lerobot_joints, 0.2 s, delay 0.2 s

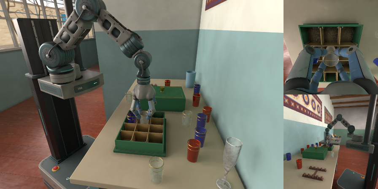R joints 39 -63 40 101 0 39 43, 558 55 96, 0 0 -100, 94 -34 0, 40, tips 0 -28 157, 29 0 157, 0 32 157, -30 0 157. Torso joints 565. Base. Camera 933 -508 481, -52 76 -39, 83 56 -2
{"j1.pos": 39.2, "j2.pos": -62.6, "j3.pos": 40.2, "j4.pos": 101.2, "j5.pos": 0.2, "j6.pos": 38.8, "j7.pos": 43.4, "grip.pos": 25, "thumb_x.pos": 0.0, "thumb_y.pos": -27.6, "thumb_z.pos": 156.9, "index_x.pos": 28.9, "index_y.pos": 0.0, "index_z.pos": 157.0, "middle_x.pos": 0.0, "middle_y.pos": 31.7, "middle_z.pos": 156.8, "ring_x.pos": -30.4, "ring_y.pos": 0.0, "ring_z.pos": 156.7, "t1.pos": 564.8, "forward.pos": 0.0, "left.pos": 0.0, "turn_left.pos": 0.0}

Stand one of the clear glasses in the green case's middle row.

{"j1.pos": 39.0, "j2.pos": -62.5, "j3.pos": 41.6, "j4.pos": 101.4, "j5.pos": 0.2, "j6.pos": 37.1, "j7.pos": 43.4, "grip.pos": 19, "thumb_x.pos": 0.0, "thumb_y.pos": -26.1, "thumb_z.pos": 155.9, "index_x.pos": 25.3, "index_y.pos": 0.5, "index_z.pos": 155.9, "middle_x.pos": 0.0, "middle_y.pos": 28.5, "middle_z.pos": 155.2, "ring_x.pos": -26.9, "ring_y.pos": 0.5, "ring_z.pos": 155.7, "t1.pos": 564.9, "forward.pos": 0.0, "left.pos": 0.0, "turn_left.pos": 0.0}
